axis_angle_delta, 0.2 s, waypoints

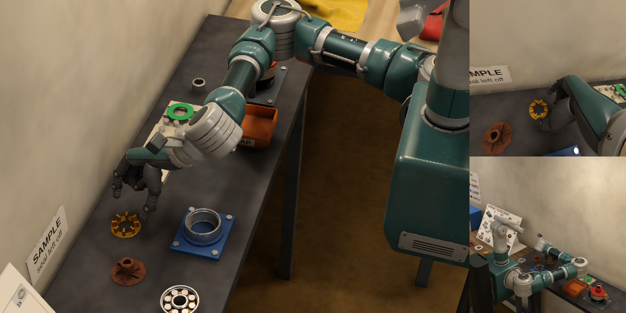R 543 98 51, 22 41 -89, 88 -47 0, 39, tips 15 10 124, 15 84 126, 6 44 74, -10 40 66, -21 39 60. Camera 81 957 1025, 22 -71 -67, -95 -31 1

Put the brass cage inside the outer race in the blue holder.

position: 0.1 0.3 -0.3; rotation: -0.25 -0.61 0.75 0.3; gripper: 4.0; thumb: 0.0 0.0 0.0; index: 0.0 0.0 0.0; middle: 0.0 0.0 0.0; ring: 0.0 0.0 -0.1; little: 0.0 0.0 0.0
